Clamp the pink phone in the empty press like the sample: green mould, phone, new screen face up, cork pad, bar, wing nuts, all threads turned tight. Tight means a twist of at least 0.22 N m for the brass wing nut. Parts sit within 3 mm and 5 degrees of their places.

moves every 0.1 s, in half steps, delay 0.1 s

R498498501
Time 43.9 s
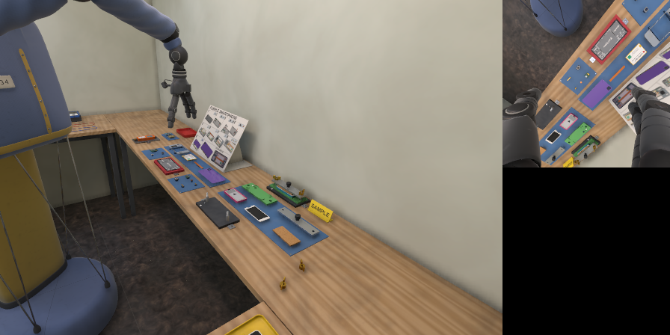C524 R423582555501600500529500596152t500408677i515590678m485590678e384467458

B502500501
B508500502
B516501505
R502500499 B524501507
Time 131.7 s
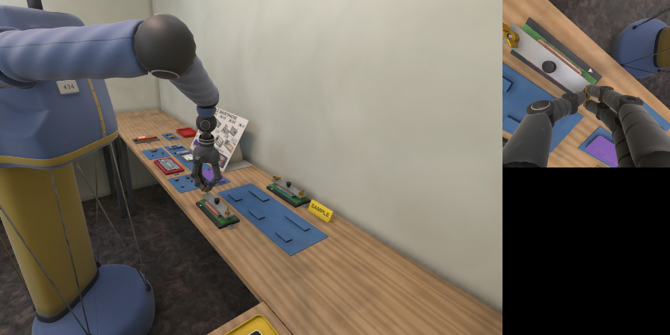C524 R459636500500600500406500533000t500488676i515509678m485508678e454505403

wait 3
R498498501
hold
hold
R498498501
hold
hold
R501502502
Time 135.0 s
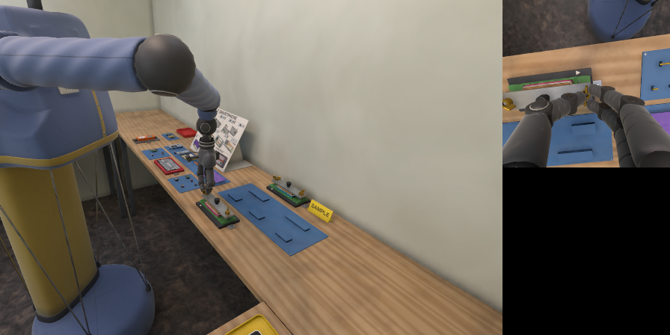C524 R459638500500600500458500591003t500487675i515513678m485513678e454514401

R478502503t500480501i500514500m500514500
R468500509500498500500t500481501
R462498518500494500500t500494501e504496514
R465498527500492500500t500502501i500502500e507498529
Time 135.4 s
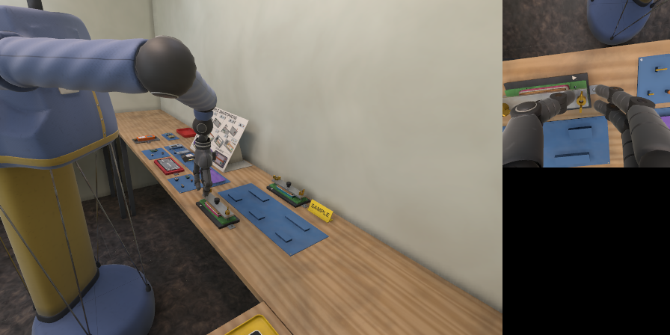C524 R453639501500600500457500590037t500467676i515526678m485526678e454514402

R475498535498492501500t500505500
R489500538498494501500
R502498539500494500500t500505499
R516498535502494499500t500506499
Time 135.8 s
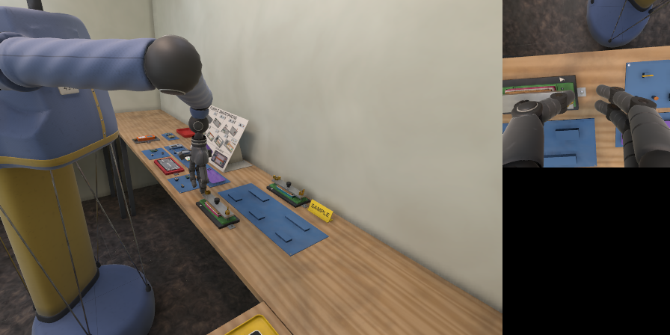C524 R451639508500600499452500588034t500470677i515527678m485527678e456514410

R529498526502494499500
R537498512500492500500
R537498498500492500500
R531498482500494500500
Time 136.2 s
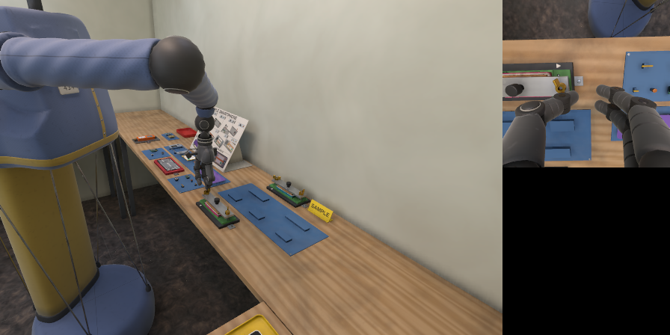C524 R457639511500600500448500585028t500476676i515527678m485527678e457514412

R524500470500494500500t500498501
R509500463500492500500t500496501
R495498463500492500500t500495501e489494462
R480498465500494500500t500494501e489492462
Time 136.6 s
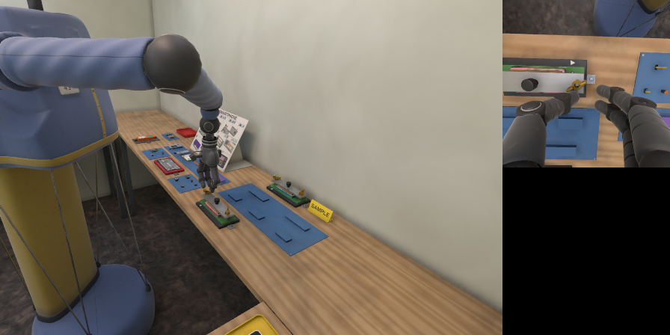C524 R460639504500600500443500582029t500475676i515527678m485527678e455513405

R468498473500494500500t500495501
R459500489500494500500
R456500502500494500500
R462500518500494500500
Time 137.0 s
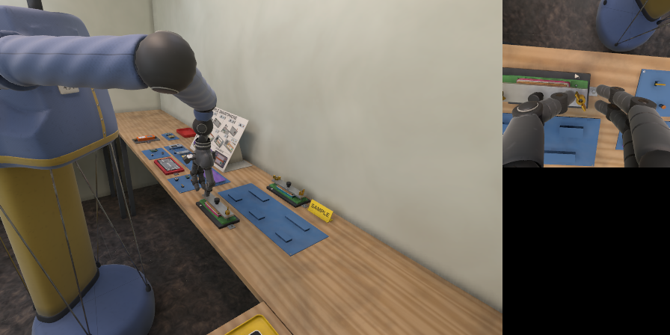C524 R453639500500600500440500580035t500469677i515527678m485527678e454513402

R469498530500494500500t500502500
R482498538498494501500
R496498541498494501500t500504499
R511498538500492500500t500505499
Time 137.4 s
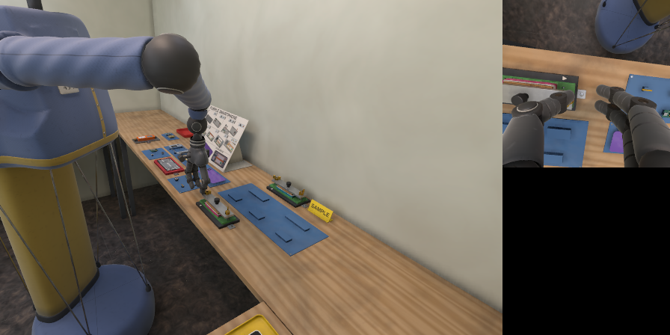C524 R449639506500600500436500577035t500469677i515527678m485527678e456513408

R525498531502492499500t500505499
R533500517500492500500e503494512
R538500504500494500500t500501499
R536498489500494500500
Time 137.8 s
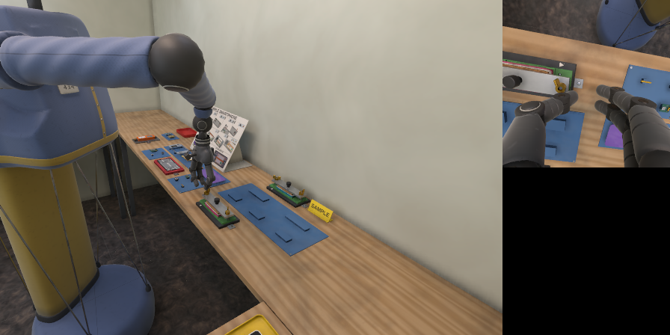C524 R455639510500600500432500574029t500475676i515527678m485527678e457512412

R527498475500494500500t500498500
R514498467502492499500t500496501
R504498462502492499500
R488498463500494500500t500495502
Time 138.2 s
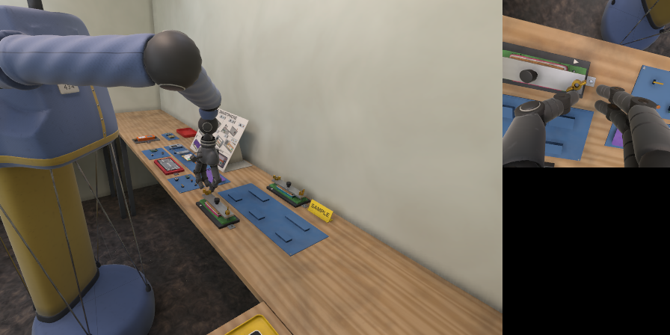C524 R460639504500600500429500570029t500475675i515527678m485527678e455512405

R473500470500494500500t500495502
R464500481499494498500
R458500494497494499500
R459498510498494501500e503498512
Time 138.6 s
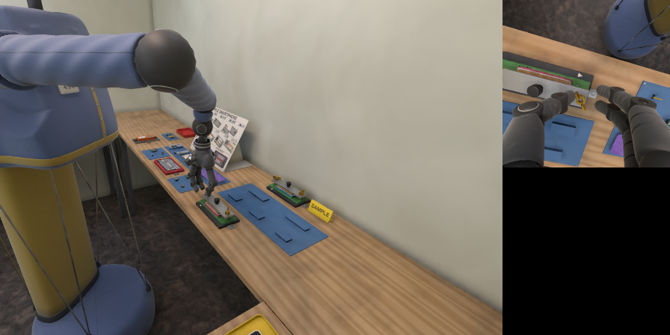C524 R453639499501600500426500567035t500469678i515527678m485527678e454512401

R465498523498494501500t500502499
R476498533500494500500t500503499
R487498539500492500500t500504499
R504498538501492502500t500505499
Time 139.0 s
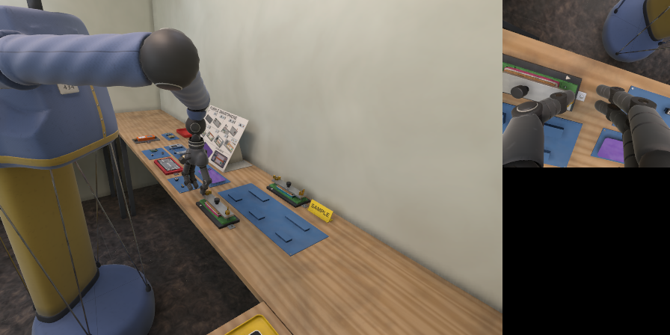C524 R448639504500600500423500563035t500469677i515527678m485527678e455511407

R518498538501494502500t500505499
R531500525500494500500
R538500514500492500500
R538498496502492499500
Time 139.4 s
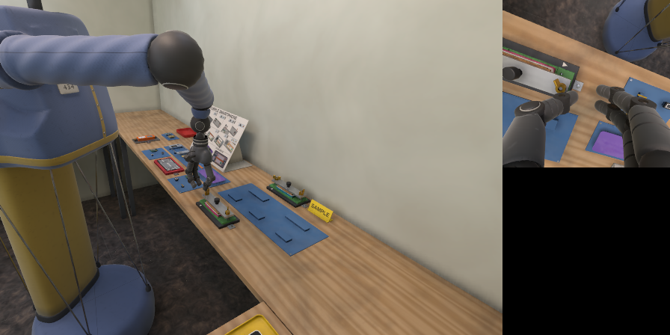C524 R453639509499600499420500559029t500475676i515527678m485527678e456512412

R533498481502494499500t500498500
R522498469500494500500t500497501
R509498463500494500500t500496501e490490466
R495498463499494498500t500495501
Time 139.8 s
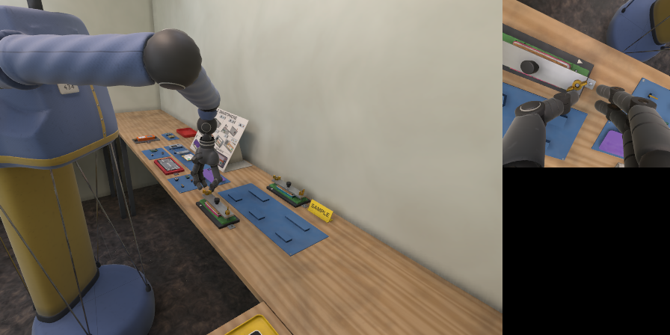C524 R459639504499600500417499556029t500475676i515527678m485527678e455510406

R480498465499492498500t500495501
R469498475500492500500
R462498486500494500500
R459500503500494500500
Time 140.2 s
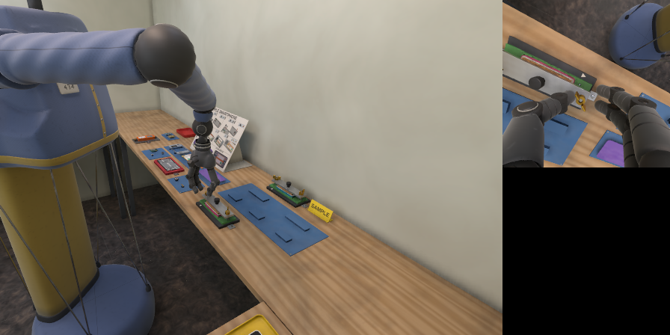C524 R455639498500600500414500551035t500469677i515527678m485527678e453509401

R460500516500494500500t500502500
R469498530498494501500t500503499
R482498538498494501500t500505499
R499498542500494500500
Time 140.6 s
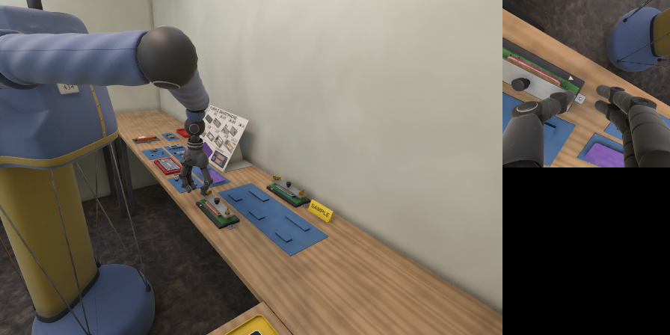C524 R447640502500600500412500547035t500469677i515527678m485527678e455510406

R512498540500494500500t500505499
R524498530500492500500e506496520
R533500517500492500500e503494508
R537500502500494500500e499496496
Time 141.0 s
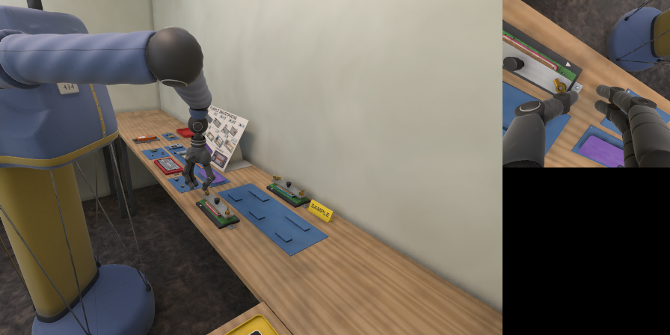C524 R452640508500600500410500543029t500476676i515527678m485527678e456510411

R536498489500494500500t500498501
R530498476500492500500t500496501
R519498466502492499500t500495501
R504498462502494499500t500495501
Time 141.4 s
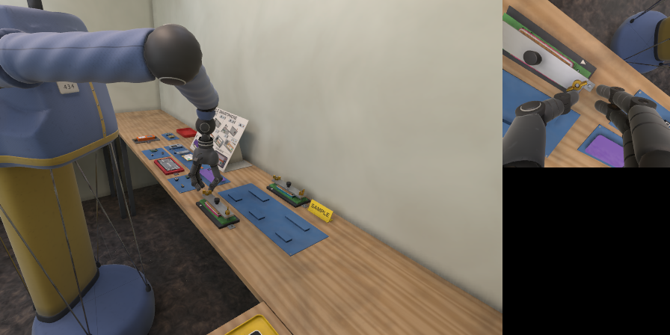C524 R458640504500600500407500538030t500475676i515527678m485527678e455509407

R489498462500494500500t500495501
R473498470498494501500
R467498479500494500500
R476500489t500501500
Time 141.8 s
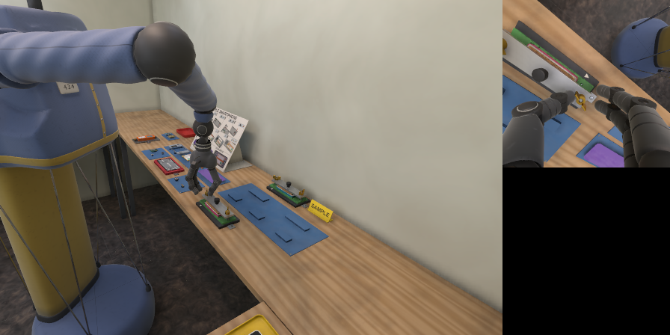C524 R454640497500600500406500534036t500468677i515527678m485527678e453508400

R492500498
R514498507498500501500t500503500
R529496512t500504500
R531496518e505496518
